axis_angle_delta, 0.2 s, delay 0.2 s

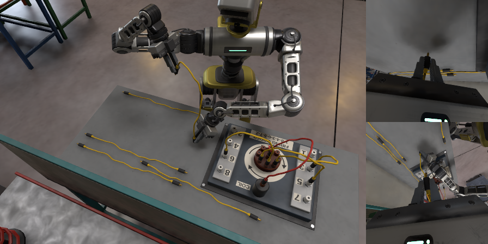R 270 -259 415, 26 37 -89, -82 57 -1, 15. L 368 -176 51, 23 -52 -82, 90 44 -2, 15. Base. Camera 985 -141 1033, -59 -9 -80, -7 100 -5

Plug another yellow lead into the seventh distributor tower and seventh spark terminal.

right position: -0.2 10.0 -1.5; rotation: -0.28 0.28 0.92 4.6; gripper: 0.0
left position: 1.8 3.6 7.9; rotation: 0.87 0.45 -0.22 0.9; gripper: 0.0
base: 0.0 0.0 0.0
